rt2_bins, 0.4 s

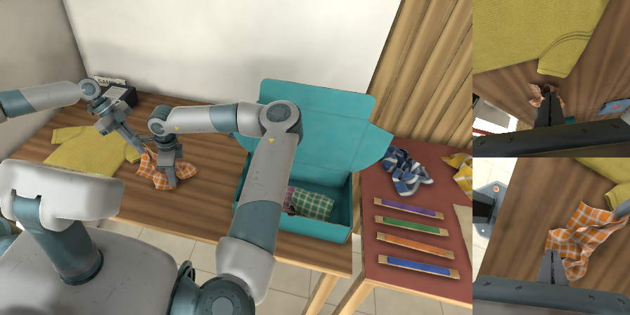R 511 61 26, 0 0 -100, 96 28 0, 3. L 589 205 68, -5 -59 -81, 99 -12 2, 2. Base. Camera -126 -287 840, 70 15 -70, 24 -97 3

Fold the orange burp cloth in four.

0 128 128 120 128 128 128 242 128 128 128 128 128 128 255 128 128 128
